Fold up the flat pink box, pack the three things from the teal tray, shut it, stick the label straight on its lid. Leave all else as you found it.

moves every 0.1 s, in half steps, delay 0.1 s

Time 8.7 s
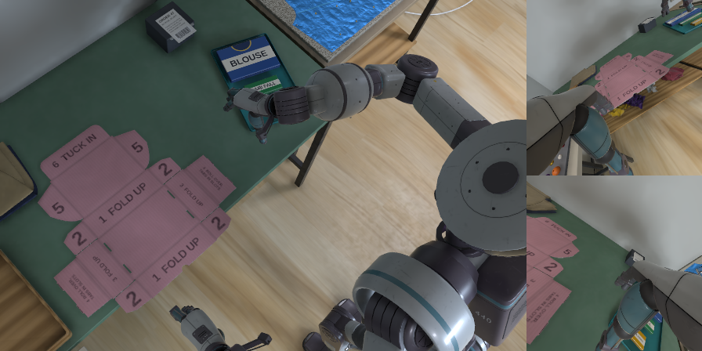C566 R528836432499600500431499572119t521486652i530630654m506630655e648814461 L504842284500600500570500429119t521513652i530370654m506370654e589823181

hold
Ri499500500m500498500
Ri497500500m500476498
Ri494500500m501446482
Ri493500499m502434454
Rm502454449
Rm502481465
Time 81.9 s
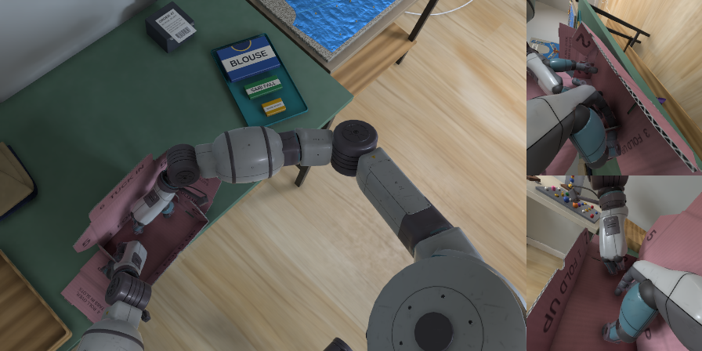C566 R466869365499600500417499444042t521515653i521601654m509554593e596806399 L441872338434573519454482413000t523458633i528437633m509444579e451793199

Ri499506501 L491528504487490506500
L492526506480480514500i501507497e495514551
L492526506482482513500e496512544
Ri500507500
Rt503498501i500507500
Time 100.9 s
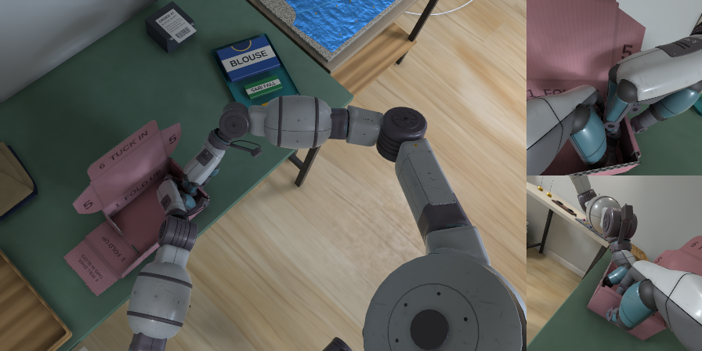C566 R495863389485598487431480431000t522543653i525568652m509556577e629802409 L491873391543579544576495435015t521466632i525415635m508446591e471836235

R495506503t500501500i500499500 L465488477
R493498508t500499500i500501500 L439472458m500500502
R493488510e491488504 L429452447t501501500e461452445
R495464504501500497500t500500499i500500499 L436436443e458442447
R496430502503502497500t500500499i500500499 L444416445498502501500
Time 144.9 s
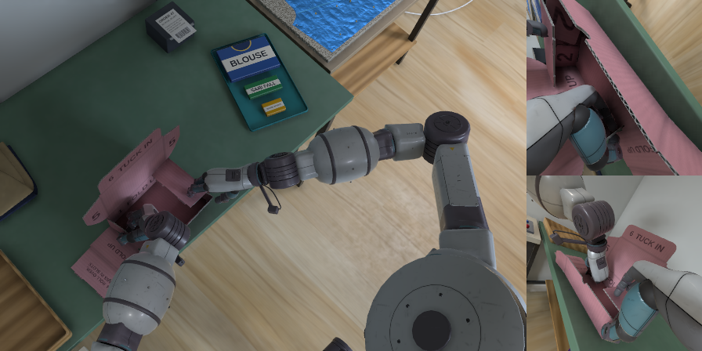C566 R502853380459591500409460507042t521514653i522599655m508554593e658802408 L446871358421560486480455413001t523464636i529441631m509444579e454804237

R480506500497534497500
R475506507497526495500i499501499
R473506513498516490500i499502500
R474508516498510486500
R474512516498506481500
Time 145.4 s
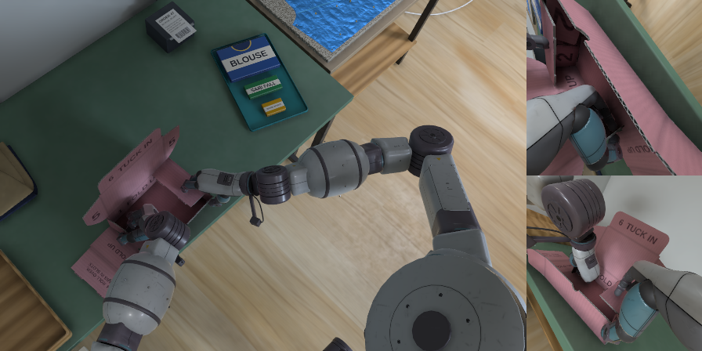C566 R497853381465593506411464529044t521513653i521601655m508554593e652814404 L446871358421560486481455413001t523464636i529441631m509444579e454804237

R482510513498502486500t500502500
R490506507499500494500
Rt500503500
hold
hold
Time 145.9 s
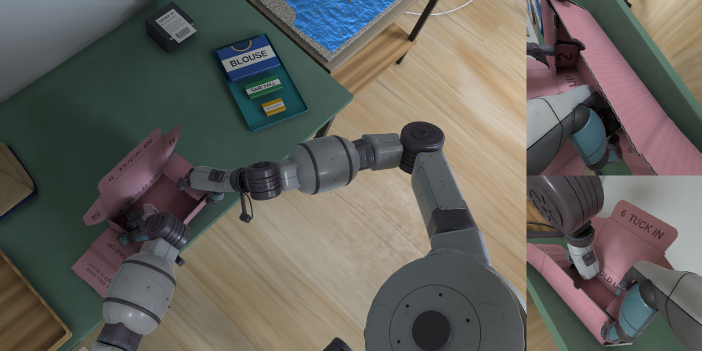C566 R495854382472596506409472531044t522513653i521602655m508554593e645812405 L446871358421560486481455413001t523464636i529441631m509444579e454804237

hold
R504478498t499503500e503484507
R515452493499502498500e508472512
R529440500493512494500e515468513
R543442513486522493500t500500499e523468511
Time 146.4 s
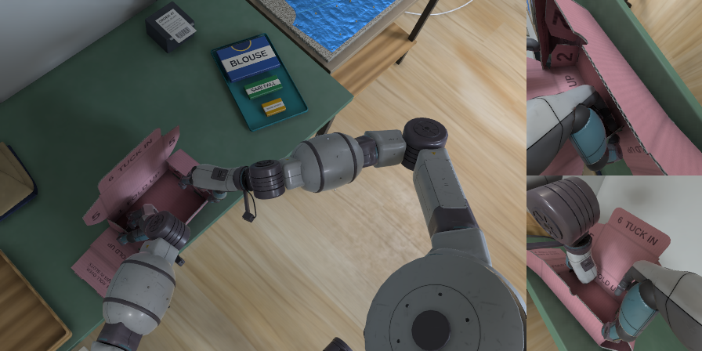C566 R498847381473596506410472533042t521516653i521602655m508554593e646809406 L446871358421560486480455413001t523464636i529441631m509444579e454804237

R553456533481526493500t500499500e537468509
R559474552481526493500e554470506
R558496568480524496500e566474500
R554518570484520499500e568482495
R539542557488518499500e550498490
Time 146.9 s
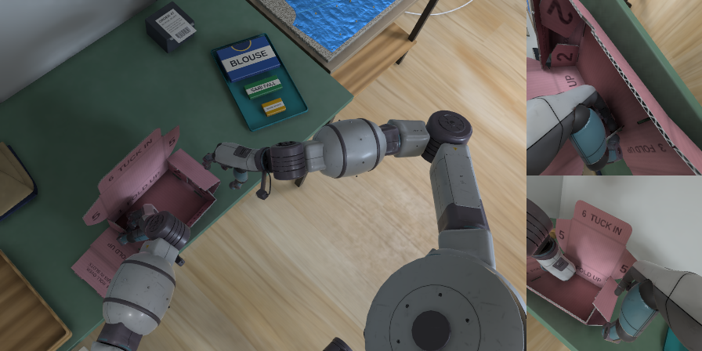C566 R513839393477597495419483557043t521515653i521602655m508554593e658801408 L446871358421560486481455413001t523464636i529441631m509444579e454804237

R524564537491518500500e530516488
R507574519495518498500e508530488
R497576503497514497500e492536488
R493548499499508498500
hold
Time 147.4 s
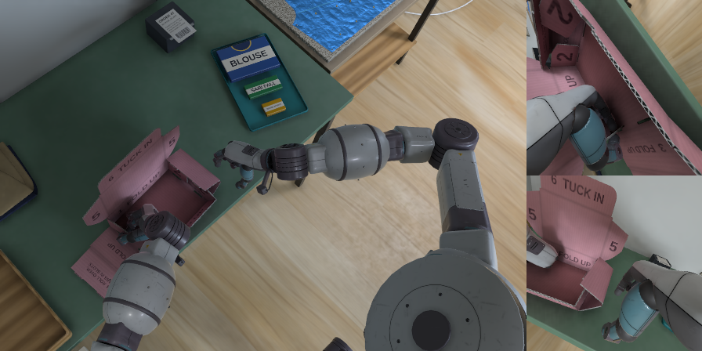C566 R518855398477597492428488569043t521515653i521602655m508554593e665806405 L446871358421560486481455413001t523464636i529441631m509444579e454804237

hold
hold
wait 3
R498502505
hold
hold
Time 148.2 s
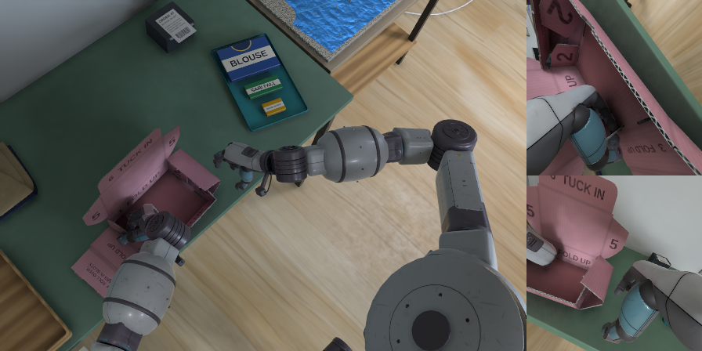C566 R518855399477597493429488569043t521515653i521602655m508554593e664807405 L446871358421560486481455413001t523464636i529441631m509444579e454804237

hold
R490508493499514498500
R485510483499528498500
R480510476499534498500
R481506478500534496500
R481506478500534496500e439532493
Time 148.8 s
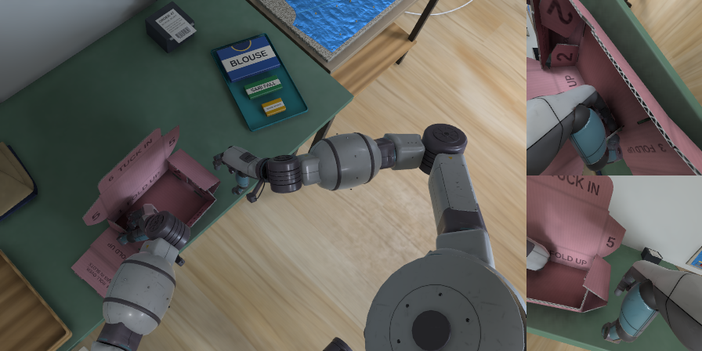C566 R516856395476597496441489580043t521515653i521602655m508554593e658812404 L446871358421560486481455413001t523464636i529441631m509444579e454804237

R480506481499534498500e437530492
R479504483499534498500
R479506483501534497500
R472502487500532496500
R467504491500526496500
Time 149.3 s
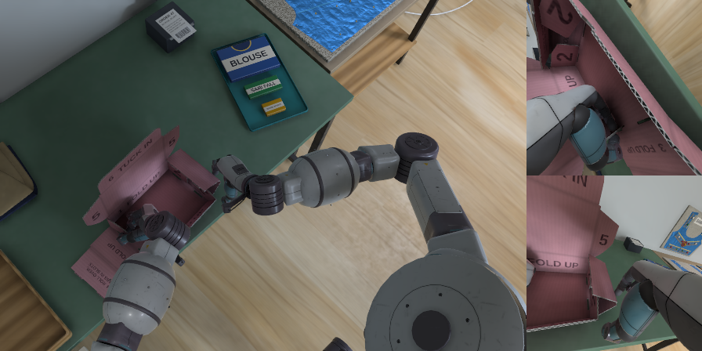C566 R512857390477597502469490595043t521515653i521602655m508554593e642821401 L446871358421560486481455413001t523464636i529441631m509444579e454804237

R461502501500508496500
R459500510500486496500
R462500513501474497500t501500500i501499500e492478512
R468502506501468497500e504476514
R474502501504468498500t502500500e510480511
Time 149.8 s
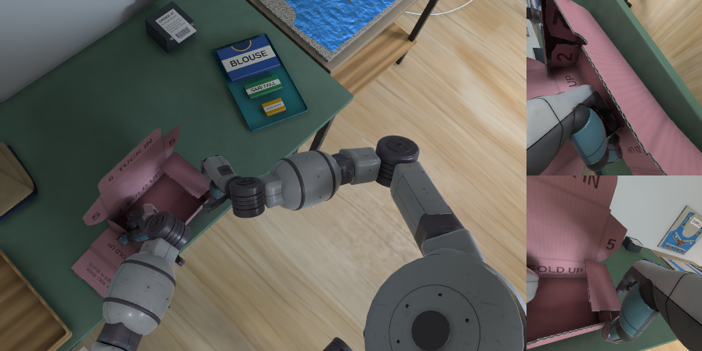C566 R503856390481598503469491595043t520514653i521602655m508554593e631822400 L446871358421560486481455413001t523464636i529441631m509444579e454804237

R479500498504470500500
R487502500502480499500
Rt502502500
Rt503502500
hold
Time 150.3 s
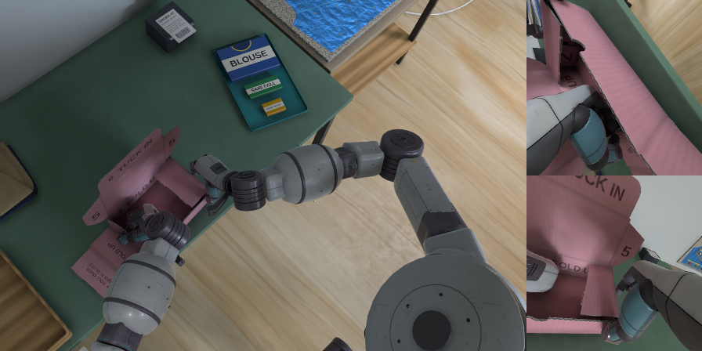C566 R500856389482598502449489586044t520513653i522601655m508554593e632819402 L446871358421560486481455413001t523464636i529441631m509444579e454804237

Ri500501500
R496504502503500501500t502503500
R495500498511496504500
R493496494518490505500
R492496493523484507500
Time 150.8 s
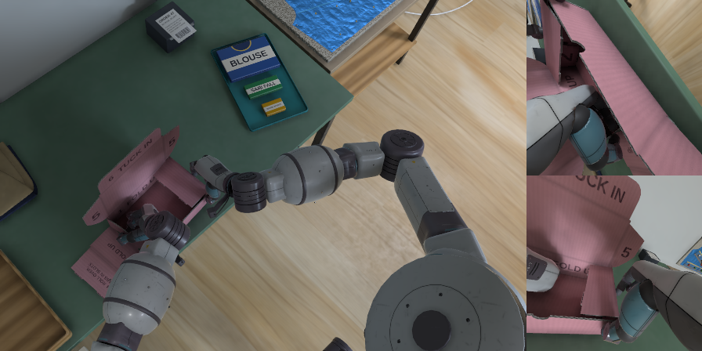C566 R499855389481598505448485584044t522514653i521602655m508554593e633819402 L446871358421560486481455413001t523464636i529441631m509444579e454804237

R492496493524478509500
R490500492517474503500i500499500
R486504493509472496500e510476513
R483508492501468488500
R481512491499466483500t499503500i502498500
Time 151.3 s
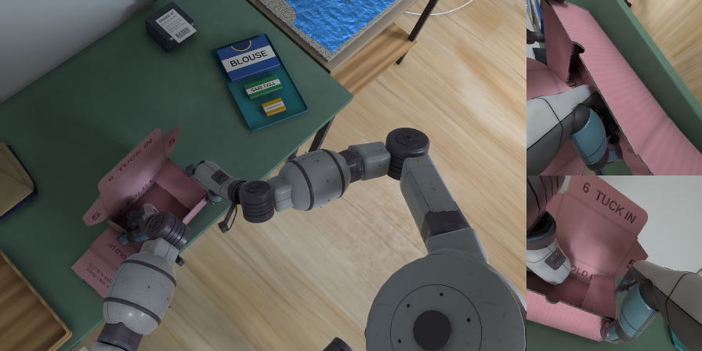C566 R498853388475595518434470568045t523514653i520605654m508554593e637816403 L446871358421560486481455413001t523464637i529441631m509444579e454804237

R484518494500470476500t499502500m500500499
R485522496500472471500i501498500
R486522498499476470500t499500500i500497500m500500501
R488528499500482467500i501496501
R491532500500490467500i502495501
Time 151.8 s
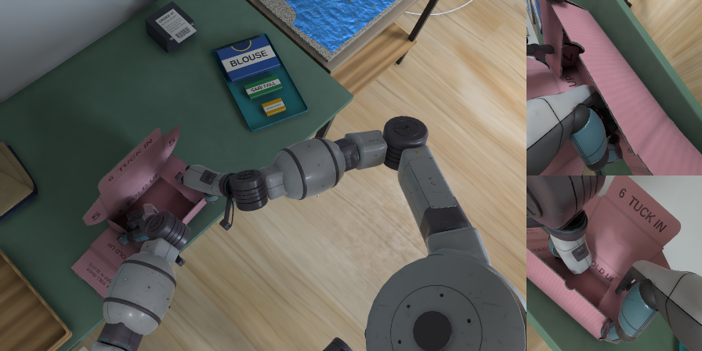C566 R495854385490598517413483547046t522513653i520605654m508554592e631808407 L446871358421560486481455413001t523464636i529441631m509444579e454804237

R495536503503498468500i502494501e445484501
R499540507502506471500t499502500i502492501e448488498
R502542510501510473500i502491501
R506544513499508478500t500503500i503490501
hold
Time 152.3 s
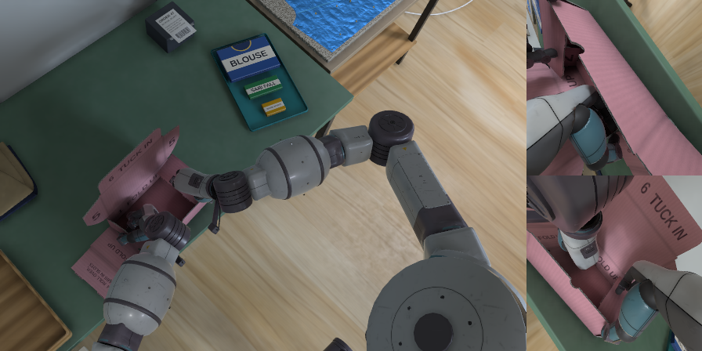C566 R494854384506597523411495545047t521513653i520606654m508554593e619803407 L446871358421560486481455413001t523464636i529440631m509444579e454804237

R509546514492504484500i503489501
Ri503488501
Rt500504500i503487501
R509544514493504485500i503486501
R508538512497502493500
